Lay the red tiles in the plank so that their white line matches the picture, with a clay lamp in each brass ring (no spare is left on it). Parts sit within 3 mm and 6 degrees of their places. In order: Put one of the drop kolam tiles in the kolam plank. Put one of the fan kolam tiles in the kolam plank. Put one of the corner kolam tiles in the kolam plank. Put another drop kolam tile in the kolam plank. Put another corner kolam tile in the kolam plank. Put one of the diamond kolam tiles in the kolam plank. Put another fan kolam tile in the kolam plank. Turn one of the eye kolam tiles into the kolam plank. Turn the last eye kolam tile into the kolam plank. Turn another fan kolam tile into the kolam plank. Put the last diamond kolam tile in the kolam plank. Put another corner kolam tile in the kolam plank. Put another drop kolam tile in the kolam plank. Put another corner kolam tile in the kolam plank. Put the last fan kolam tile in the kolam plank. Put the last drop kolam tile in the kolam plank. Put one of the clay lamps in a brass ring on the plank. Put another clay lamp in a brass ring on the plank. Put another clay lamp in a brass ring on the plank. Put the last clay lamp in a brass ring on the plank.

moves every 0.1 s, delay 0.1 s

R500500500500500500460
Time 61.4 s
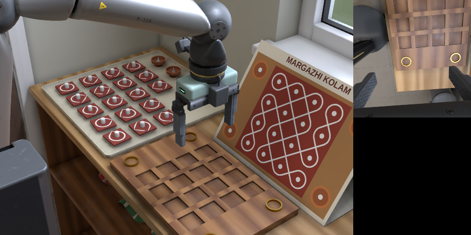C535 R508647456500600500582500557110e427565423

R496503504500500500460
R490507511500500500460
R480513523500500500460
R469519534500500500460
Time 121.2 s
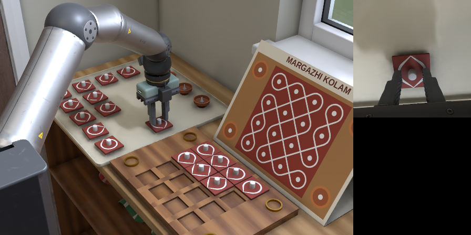C535 R482706551500600500582500557031e443603482

hold
R500500500500500500469
hold
hold
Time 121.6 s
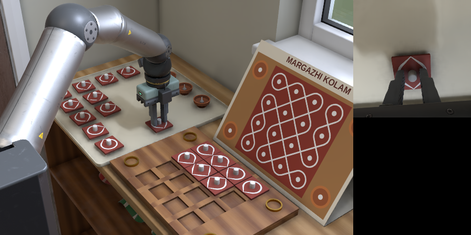C535 R482706551500600501582499557012e443603482

hold
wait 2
R500490500500501500500
R502480496500502500500
R510473482500510500500
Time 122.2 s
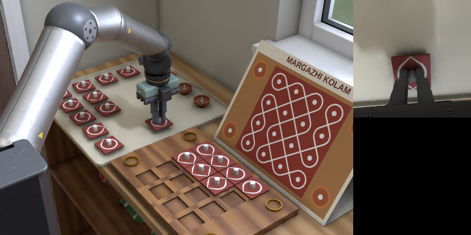C535 R482702550500600501583499555012e442601480

R519472467499519500500
R525478456500525501500
R529489450500528500500
R530496447500529500500
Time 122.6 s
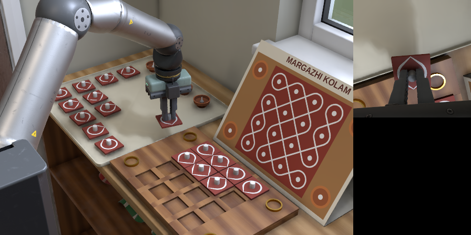C535 R492693532500600501597499523012e443590470

R530498447500529500500
R530498447499530500500
R530499447499530500500
R530499447500529500500
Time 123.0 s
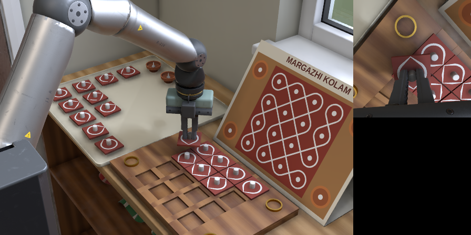C535 R505693508501600500597499477012e445585462

R530499447500529500500
R530500447500529500500
R529500448500529500500
R527502451500527500500
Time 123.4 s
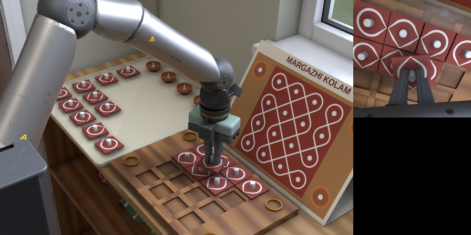C535 R519692485501600501577500437012e449583456

R524505457499524500500
R517508471499517500500
R509508485500509500500
R504506494
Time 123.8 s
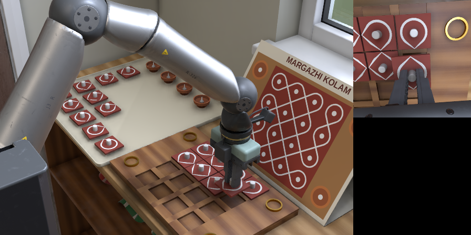C535 R526695471500600500558500419012e454585454

hold
hold
hold
R499508500
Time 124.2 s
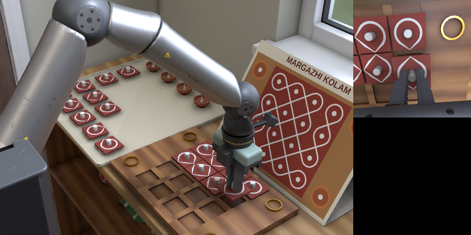C535 R526696471500600500558500418012e454585454

R498516501
R499516501
R500512500
R500507499
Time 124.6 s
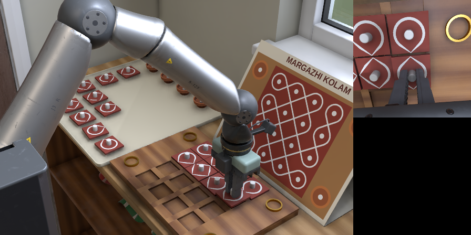C535 R526702471500600500558500418012e457587456

R500505500500501500519
hold
hold
hold
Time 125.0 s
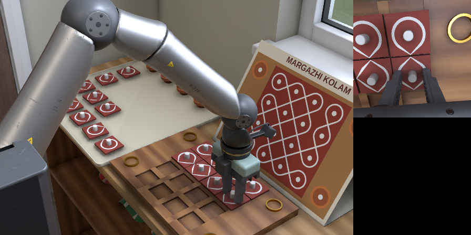C535 R526704471500600500557500418031e457588456

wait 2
R499490500
R495479503
R481473516
R466475531500499500500
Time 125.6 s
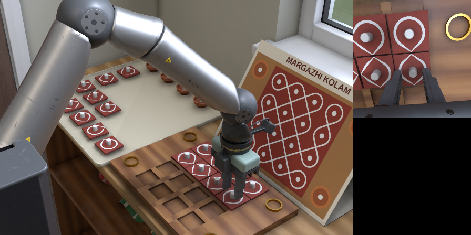C535 R524697472501600500557500418031e452584455

R455484540
R451494543
R450500545
R449502545
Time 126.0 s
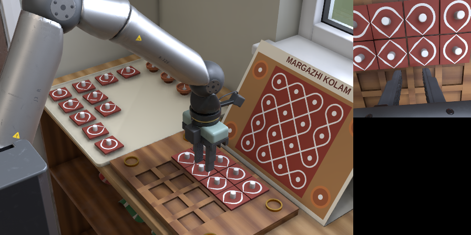C535 R504692490501600500558499418031e438579458

R449502545
R449502545500499501500
R450502545
R449502545
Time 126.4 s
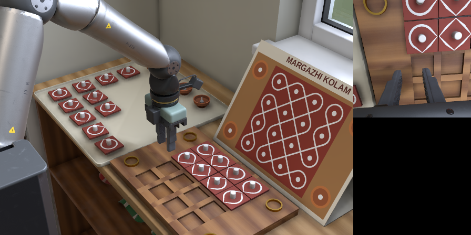C535 R482693510500600500558500419031e427580463

R449501545
R449502544501499500500
R449502545
R449502545
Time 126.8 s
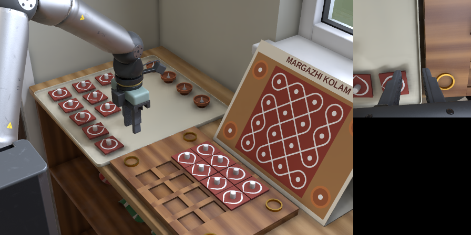C535 R459693530500600500559500419031e416584470

R450502545
R450503544
R453504541
R459506536500499500500
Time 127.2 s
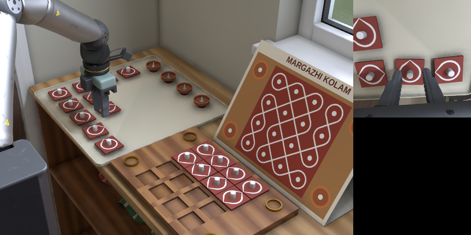C535 R437694550500600500559500419031e407591479

R472507525
R484508514
R494505506
hold
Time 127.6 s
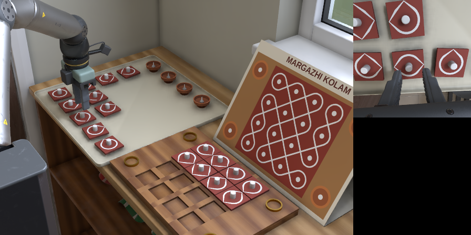C535 R426697560501600500560499420031e403597483

hold
hold
R500510499
R499520499
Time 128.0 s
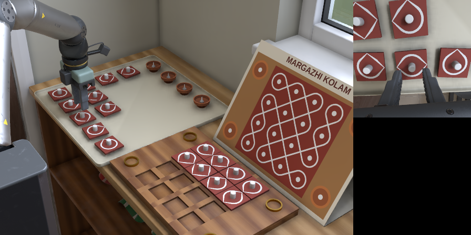C535 R426698560500600500560500420031e403597484

R499521499
R500515500
R500508500
R500503500
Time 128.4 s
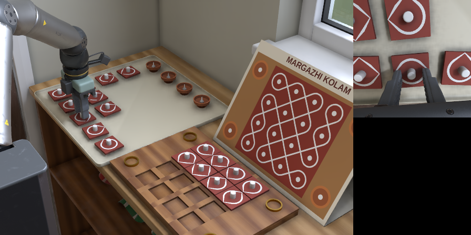C535 R426706560500600500560500420031e403600486

hold
R500500500500500501469
hold
hold
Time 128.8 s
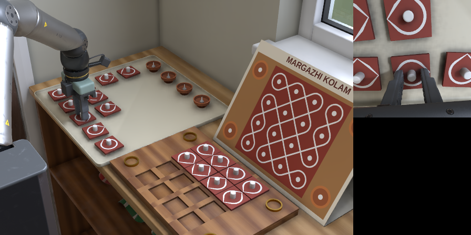C535 R426706560500600500560500420012e404600486

hold
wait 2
R501489499500499500500
R504479496500497500500
R517472484500488500500
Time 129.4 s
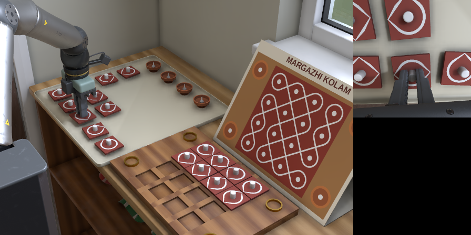C535 R427702559500600500562500421012e404597484

R532471470500478500500
R542479460500471500500
R546490456499467500500
R548497455499466500500
